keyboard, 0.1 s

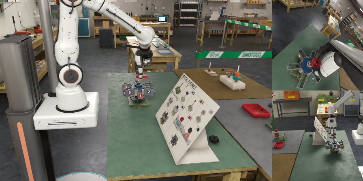R 29 429 1312, 2 100 -1, -6 1 100, 43, tips 21 33 177, 34 97 178, 9 98 178, -15 61 80, -31 60 72. Base. Camera 1489, 0 38 92, 100 -1 0

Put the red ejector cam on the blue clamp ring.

> a2 f4 w1 q1 x15
